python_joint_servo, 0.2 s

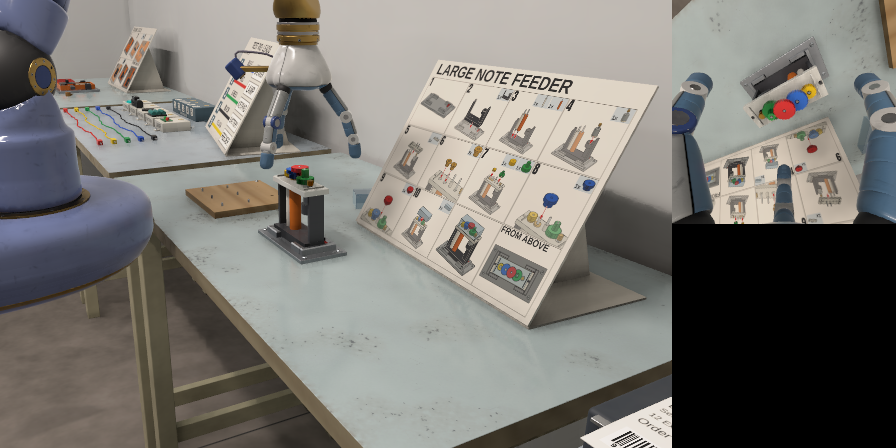R joints -44 31 -75 118 36 58 -79, 422 -108 148, 0 0 -100, 87 49 0, 142, tips 0 -81 147, 69 40 147, -69 40 147. Torso joints 499. Base. Camera 10 -937 340, 47 82 -32, 87 -49 1
arm.servo_j([-0.765, 0.545, -1.313, 2.063, 0.630, 1.019, -1.386])
arm.gripper.move(0.142)
arm.move_thumb(0.000, -0.081, 0.147)
arm.move_index(0.069, 0.040, 0.147)
arm.move_middle(-0.069, 0.040, 0.147)
torso.move(0.499)
base.move(0.000, 0.000, 0.000)

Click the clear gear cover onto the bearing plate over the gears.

arm.servo_j([-0.773, 0.541, -1.319, 2.062, 0.625, 1.023, -1.380])
arm.move_thumb(0.000, -0.076, 0.147)
arm.move_index(0.067, 0.039, 0.147)
arm.move_middle(-0.067, 0.039, 0.147)
